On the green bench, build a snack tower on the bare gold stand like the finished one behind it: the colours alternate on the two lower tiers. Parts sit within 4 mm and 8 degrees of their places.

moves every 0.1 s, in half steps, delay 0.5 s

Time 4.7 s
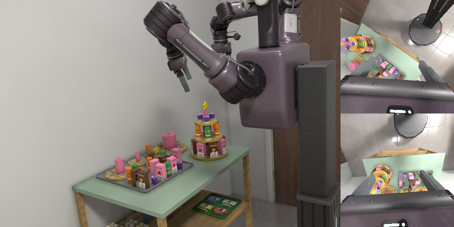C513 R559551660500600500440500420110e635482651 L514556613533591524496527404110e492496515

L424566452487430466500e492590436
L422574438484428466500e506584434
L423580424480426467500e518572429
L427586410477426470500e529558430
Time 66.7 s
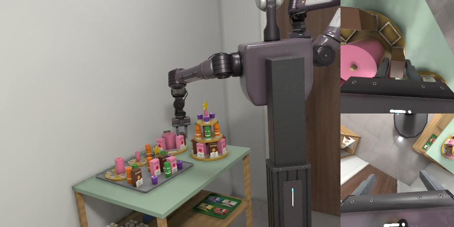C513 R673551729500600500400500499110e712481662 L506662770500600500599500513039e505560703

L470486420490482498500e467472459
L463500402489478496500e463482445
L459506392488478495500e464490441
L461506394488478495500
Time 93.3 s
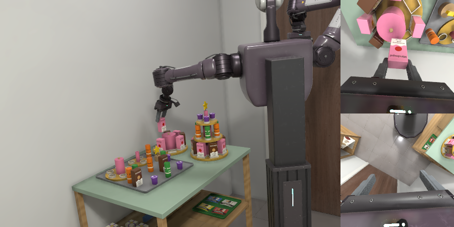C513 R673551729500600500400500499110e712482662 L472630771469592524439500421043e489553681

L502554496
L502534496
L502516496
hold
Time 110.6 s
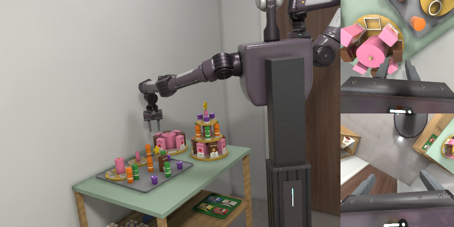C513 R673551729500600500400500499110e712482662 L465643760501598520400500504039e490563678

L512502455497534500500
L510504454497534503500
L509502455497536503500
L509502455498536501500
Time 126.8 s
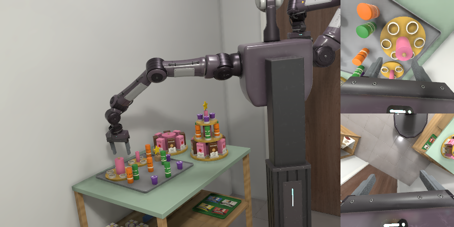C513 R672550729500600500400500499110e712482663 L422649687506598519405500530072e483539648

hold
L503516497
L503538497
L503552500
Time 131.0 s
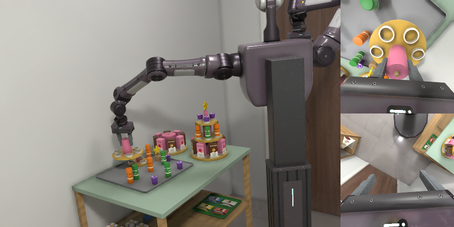C513 R673551729500600500400500499110e712482663 L431640702506598520404500529047e483538647

L568488578500514500500
L567488580500514500500
L568488581500514500500e506532556
L570490580500512500500e510526560
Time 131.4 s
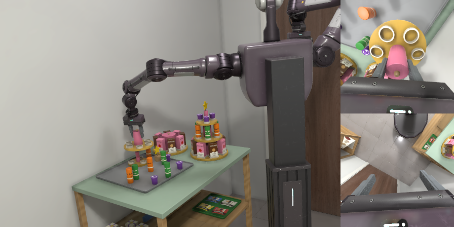C513 R672551729500600500400500499110e712482663 L447636722508598519408500540047e483541651

L568488581503512500500
L568488578500514500500
L567488577500514500500
L562490571500512500500
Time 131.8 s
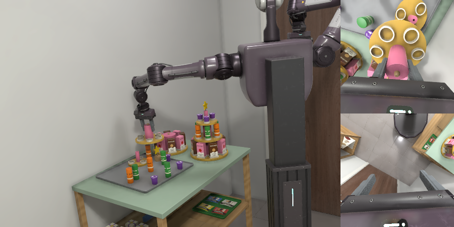C513 R673550729500600500400500499110e712482663 L460634738510598518412500548047e483546658

L552492560500510500500
L538500541501506502500e519502547
L523508523501504502500e513498531
L509516508
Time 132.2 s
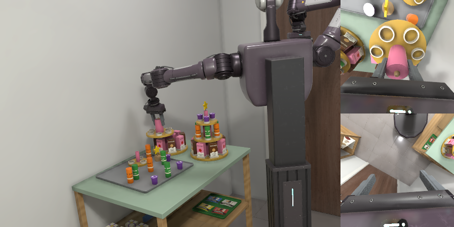C513 R673551729500600500400500499110e712482662 L477632758512598517418500558047e487553676

L504520499
L502514496
L503502497
hold
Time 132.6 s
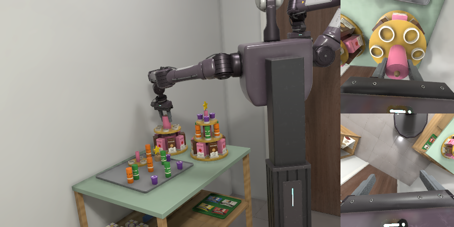C513 R673551729500600500400500499110e712482662 L485633768512598516422500562047e491554685

hold
hold
L503500497
L503502497
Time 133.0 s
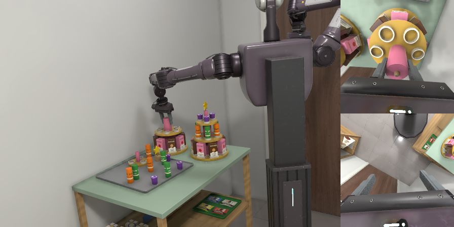C513 R672550729500600500400500499110e712482662 L485636768513598516422500562047e492555686

L503504497
L502506496
L502508496
L503506497
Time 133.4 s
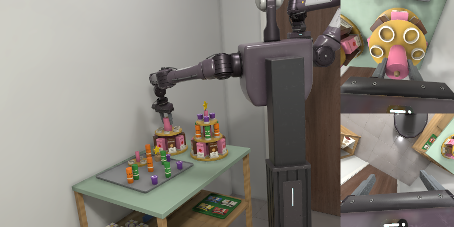C513 R673551729500600500400500499110e712482662 L485636769512598516422500562047e492555686

L503506497
L503506497
hold
hold
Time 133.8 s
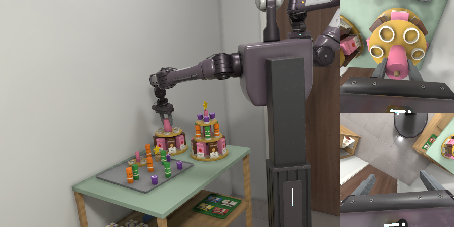C513 R672551729500600500400500499110e712482662 L485638768513598516422500562047e492556686

L502498499500500500515
hold
hold
hold
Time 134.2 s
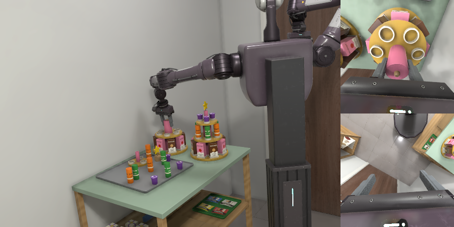C513 R672550729500600500400500499110e712482662 L486640768513598516422500562047e492556686

hold
L502498496
hold
hold
hold
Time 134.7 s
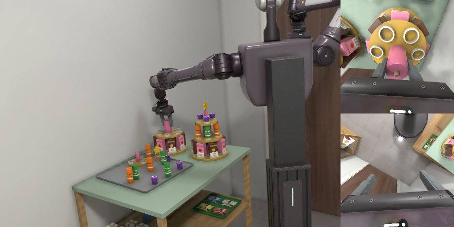C513 R673551729500600500400500499110e712482662 L486640769513598516422500563055e492556687

hold
L503474497
L503448497
L502434496e496472501
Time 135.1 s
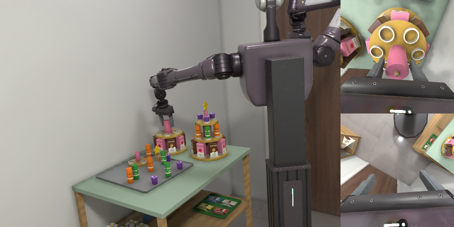C513 R672550729500600500400500499110e712482662 L485640768513598516422500562062e492556686

L502438490e493464498
L500454473498500501500e488472484
L496478450495500504486e484484466
L491510426494500505500
L488534407493500504500
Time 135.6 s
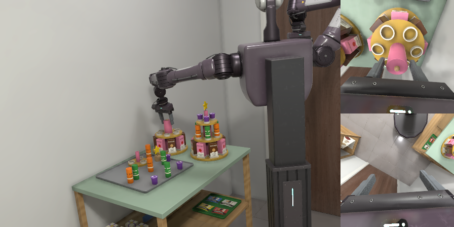C513 R672551729500600500400500499110e712482662 L485634769513598516422500562062e491555686

L487546400493500504500
L487548400494500505500
L489550399492500507500
L490550400492500507500
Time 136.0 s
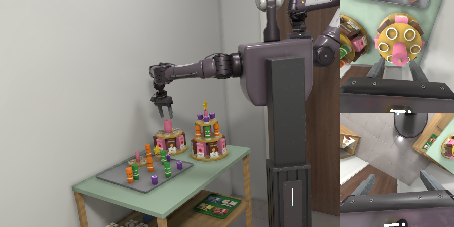C513 R673550729500600500400500499110e712482662 L485625763511598515422499562062e488549680

L488548401492500507500
L487548400491500505500
L488544410493500504500
L490538424495500504500
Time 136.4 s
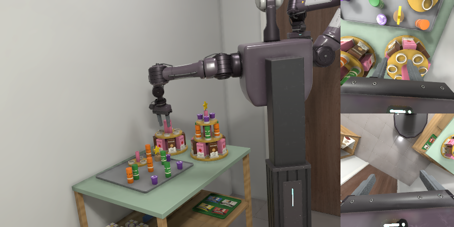C513 R672550729500600500400500499110e712482662 L481635742507599510422500562048e484547664

L494526444495500504500
L497514463
L500506484
hold
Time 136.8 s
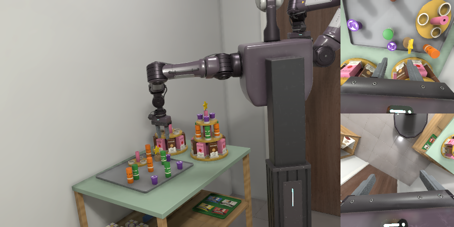C513 R673551729500600500400500499110e712482663 L478647718502600503422500562048e483542650

L503498497
hold
L500500497
L502516499
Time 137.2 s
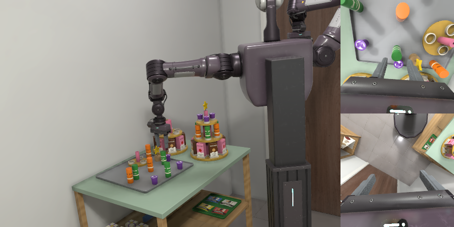C513 R672550729500600500400500499110e712482663 L476653707500600500422500562048e483540646

L502534499
L502546499
L503550500
L502540499
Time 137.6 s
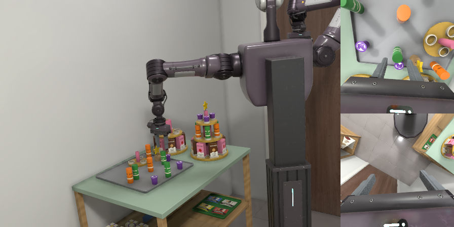C513 R672551729500600500400500499110e712482663 L476653707500600500422500562048e483540646

L502524499500500503478
L503510497
L503502497500500500500
hold
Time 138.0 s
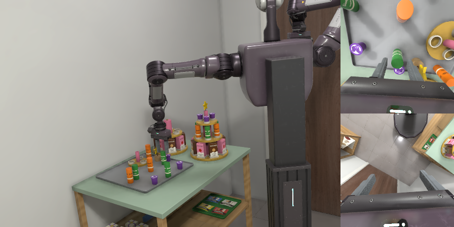C513 R672551729500600500400500499110e712482663 L476661707500600500422500562048e483543650

hold
hold
hold
hold
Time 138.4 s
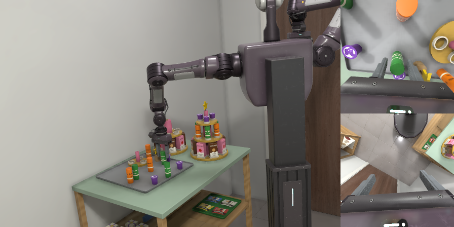C513 R673551729500600500400500499110e712482663 L476666707500600500422500562048e482545653

L502498499500500500495
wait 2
L502478499
L502458499
L502456496
L503464497
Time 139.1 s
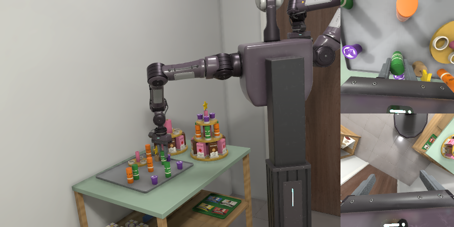C513 R672551729500600500400500499110e712482663 L476666707500600500422500562029e483545653

L503480497
hold
hold
hold
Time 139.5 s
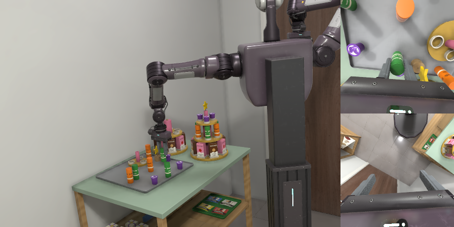C513 R672551729500600500400500499110e712482663 L476660707500600500422500562029e482543650

hold
L506480500
L512462508
L529454528
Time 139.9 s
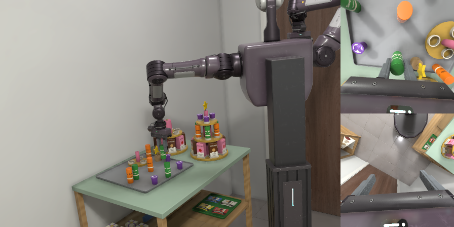C513 R672551729500600500400500499110e712482663 L476658707500600500422500562029e483542649

L546454550
L554456565
L555454572500498500500
L550454576
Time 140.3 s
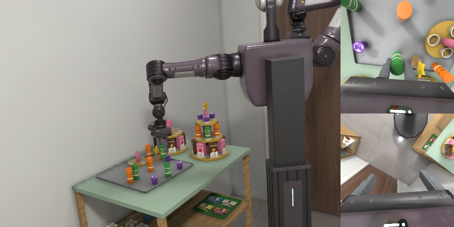C513 R672550729500600500400500499110e712482663 L477654708500600500422500562029e483541648

L543454577
L538454581e509518574
L534454582
L528458587501498502500
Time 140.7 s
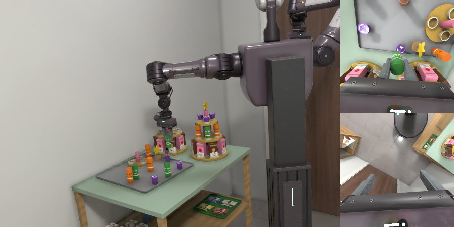C513 R673551729500600500400500499110e712482663 L488644722500600500421500562029e483544655

L522466589500498500500e528496590
L513470594e536480593
L506470595e544476594
L503486585501498502500e548478588
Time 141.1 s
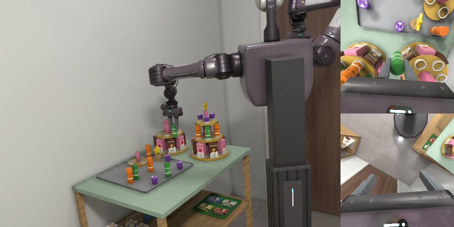C513 R672550729500600500400500499110e712482663 L495636737500600500421500562029e484548665

L499500572e550484576
L498518549e541492560
L498532525e531502536
L498534510e520504523
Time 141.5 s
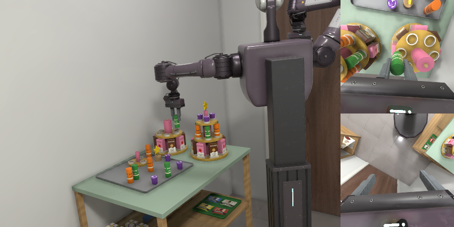C513 R673551729500600500400500499110e712482662 L499629758500600500421501561029e490547684

L499526498
L502512496
hold
hold
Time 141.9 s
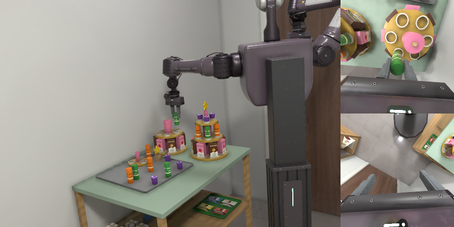C513 R673550729500600500400500499110e712482662 L499630773500600500420500560029e500543700

hold
hold
L503502497
L503506497
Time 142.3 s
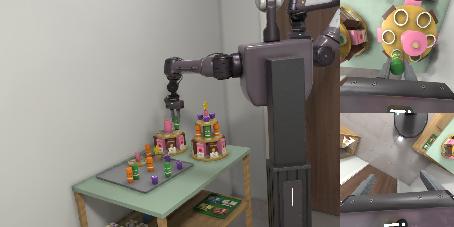C513 R673550729500600500400500499110e712482662 L499636773500600500420500560029e502544702

L503506497
L502508496
L502508496
L503508497
L502508499
L502506499
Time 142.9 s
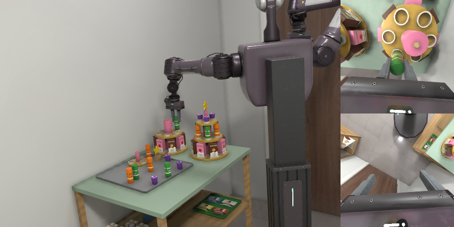C513 R673551729500600500400500499110e712482662 L499636773500600500420500560029e502545702

hold
hold
hold
hold
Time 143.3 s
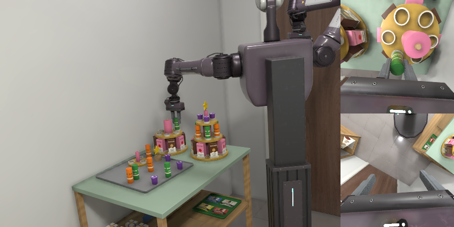C513 R673551729500600500400500499110e712482662 L499639773500600500420500560029e502546703

hold
L500498494
hold
hold
hold
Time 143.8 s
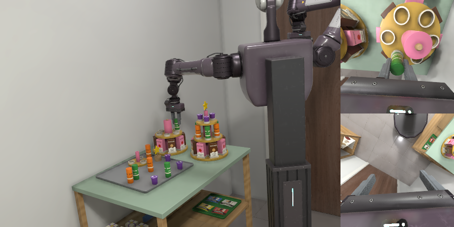C513 R673551729500600500400500499110e712482662 L499640773500600500420500560029e502546703

L503498497500500500510
hold
hold
hold
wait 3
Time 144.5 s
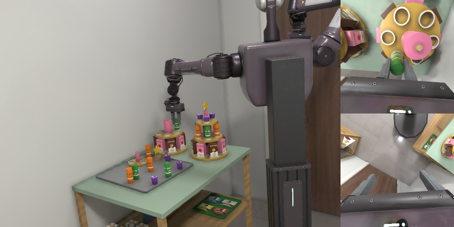C513 R673551729500600500400500499110e712482662 L499640773500600500420500560029e502546703

hold
L502474496
L502448496e499472498
L500434494e500460497
L499436487e496458493
L498454467502500499500e477466467
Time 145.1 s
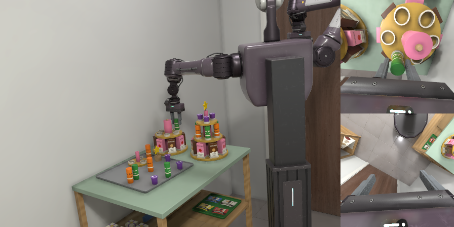C513 R673551729500600500400500499110e712482662 L499640773500600500420500560039e502546703

L496476440503500497509
L489500414503500497500
L486516401503500497500
L486524396505500496500
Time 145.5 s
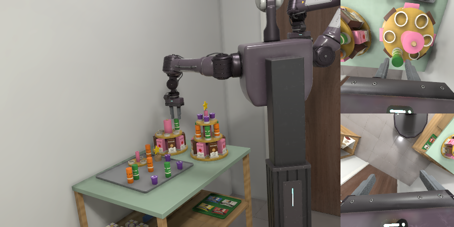C513 R673551729500600500400500499110e712482662 L498628772500600500420500560039e500538700

L487526397505500496500
L487528397505500496500
L489528399505500496500
L489526399503500497500
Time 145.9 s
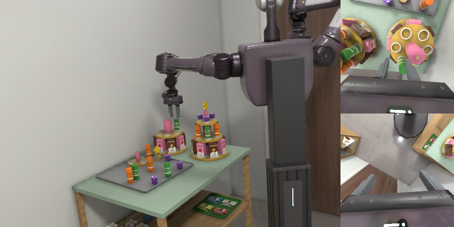C513 R673551729500600500400500499110e712482662 L496627755502600503420500560041e489538682

L489526399503500497500e504526398
L487528397505500496500e512526392
L487528397505500496500e522524394
L486526396505500496500e531522396
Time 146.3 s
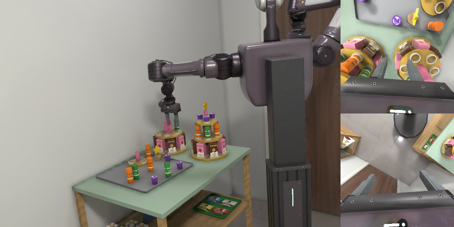C513 R672550729500600500400500499110e712482663 L492633733505600507420500560048e483544658

L487526400505500496500e536512405
L487528397503500497500e542504411
L487528397503500497500e549504413
L489526399505500496500e552500420
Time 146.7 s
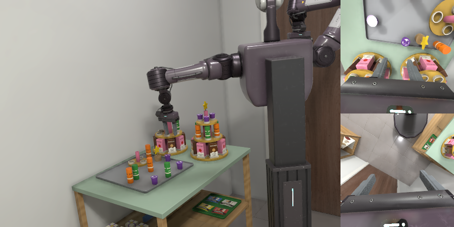C513 R672550729500600500400500499110e712482663 L489640710507599510420500560048e485550633

L487526400505500496500e552494431
L488524410503500497500e542482448
L491520423504500499500e525462468
L494514444e514458483
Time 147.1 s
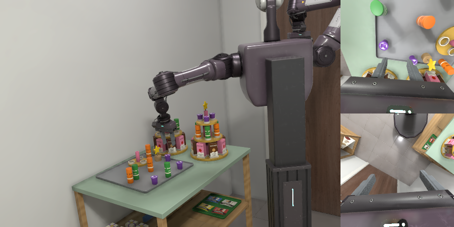C513 R673551729500600500400500499110e712482663 L486645691509599513420500560048e492552617

L495508464502500499500e505468496
L498502483e498480501
hold
hold
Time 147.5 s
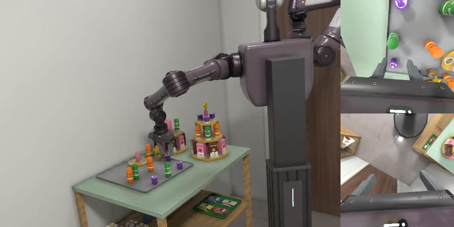C513 R673550729500600500400500499110e712482663 L483651671512598516420500560048e503550601

hold
hold
hold
hold
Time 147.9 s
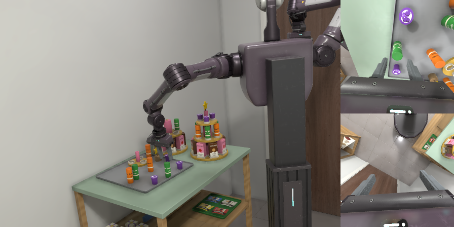C513 R672551729500600500400500499110e712481663 L482652664513598517420500560048e504543599

hold
L503516500e489496512
L503536500e477490523
L502548499
L502548499
L503538497
L503524497500500500478
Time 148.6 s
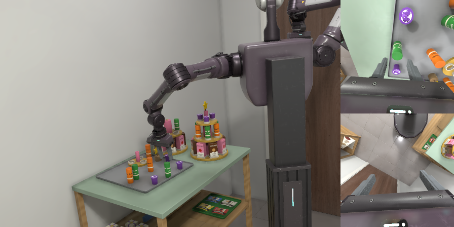C513 R673551729500600500400500499110e712482663 L482654664513598517420500560048e503542600

L503510497
L503502497
L502500499
hold
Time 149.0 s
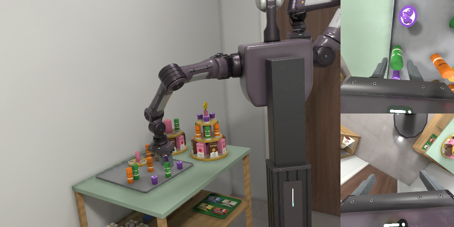C513 R672550729500600500400500499110e711482663 L482664665513598517420500560048e499544605

hold
hold
L502498499501500502495
hold
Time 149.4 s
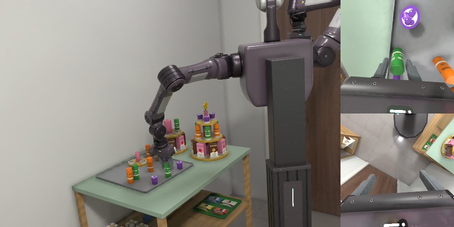C513 R673551729500600500400500499110e712482663 L482666664513598517420500560029e498545606

hold
L503478497
L503458497
L502456499e514486485
L502466499
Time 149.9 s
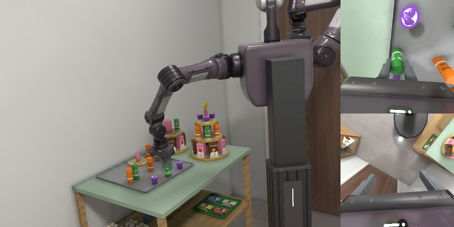C513 R672551729500600500400500499110e711482663 L482666665513598517420500560029e499545606

L502482499
hold
hold
hold
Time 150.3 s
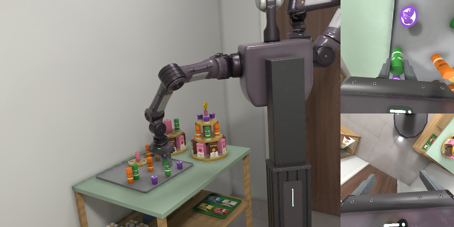C513 R672550729500600500400500499110e712482663 L482660664512598517420500560029e501542603

L493488519500494500500
L484478546500488500500
L477470571500484500500
L471464589500482500500e466520543
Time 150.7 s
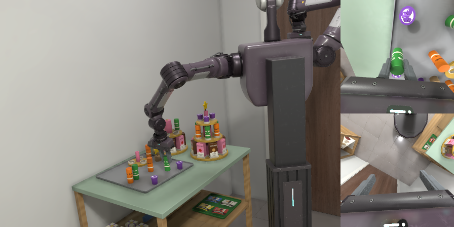C513 R673551729500600500400500499110e712482663 L482657664512598517420500560029e501541602

L471460597500478500500
L472458599500478500500
L477458599500478500500
L480460599500476500500e465512573
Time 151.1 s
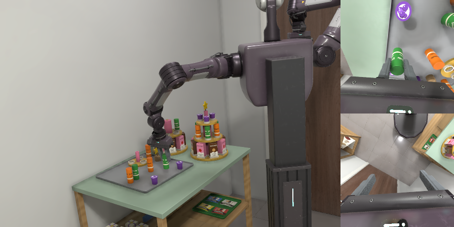C513 R673550729500600500400500499110e712482663 L480654671512598518417500555029e498543607

L483462602501476502500e469510574
L484466604501478502500e472504583
L489470603498476501500
L491470606500476500500
